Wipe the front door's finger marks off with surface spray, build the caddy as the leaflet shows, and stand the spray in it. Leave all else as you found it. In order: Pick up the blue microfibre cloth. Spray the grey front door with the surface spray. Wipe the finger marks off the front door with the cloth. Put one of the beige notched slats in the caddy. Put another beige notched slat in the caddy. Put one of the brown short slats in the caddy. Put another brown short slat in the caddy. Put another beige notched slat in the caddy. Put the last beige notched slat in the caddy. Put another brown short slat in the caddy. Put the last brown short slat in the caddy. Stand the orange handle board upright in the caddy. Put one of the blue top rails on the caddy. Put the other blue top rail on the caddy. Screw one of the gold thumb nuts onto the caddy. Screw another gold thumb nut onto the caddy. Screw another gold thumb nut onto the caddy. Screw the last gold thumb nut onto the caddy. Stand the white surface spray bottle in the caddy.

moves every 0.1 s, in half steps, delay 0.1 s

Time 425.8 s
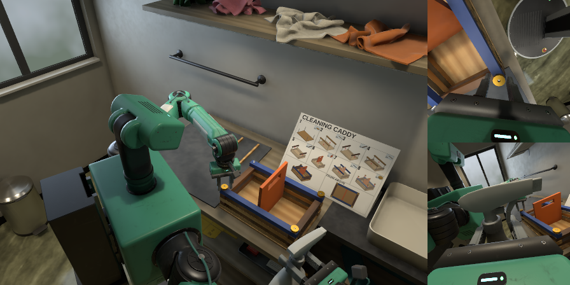C537 R545669360439500579578517560051e517658246 L509718462500600502402500478026e461667541

hold
hold
hold
L498500502500546500500
L498500502500592500500e502498500
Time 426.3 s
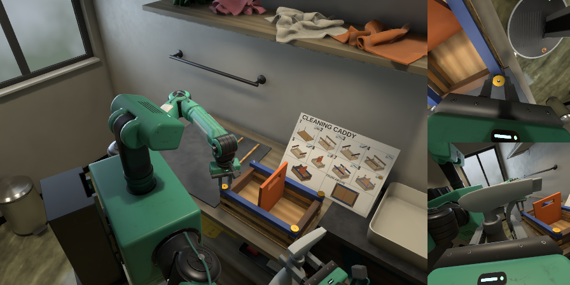C537 R545669360439500579578517560051e517658246 L509718462500600502401500490025e461667541

L498500502500612500500
L498500502500614502500
L500500502500614502500
L500500500500612502500e502500502
L500500500500612502500
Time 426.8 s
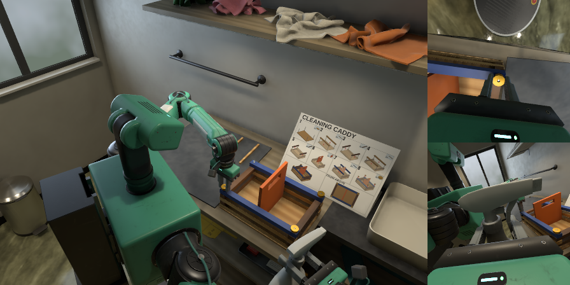C537 R545669360439500579578517560051e517658246 L509718463500600502440498580025e461667541

L500500500500612502500
L500500500500612500500
L500500500498612500500e500496500
L500500500498614500500
L500500500498614500500
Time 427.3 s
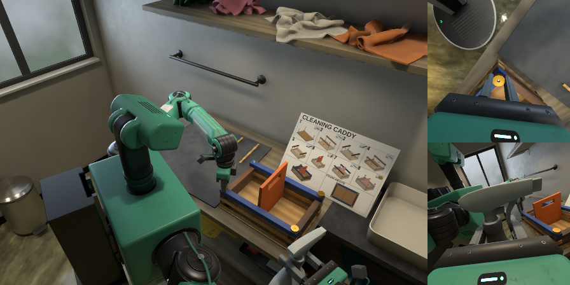C537 R545669360439500579578517560051e517658246 L509718463499600502537499593025e461667541

L500500500498612500500
L500500500498614502500
L500500500498614502500e502498500
L500500500498614500500
L500498498498612500500
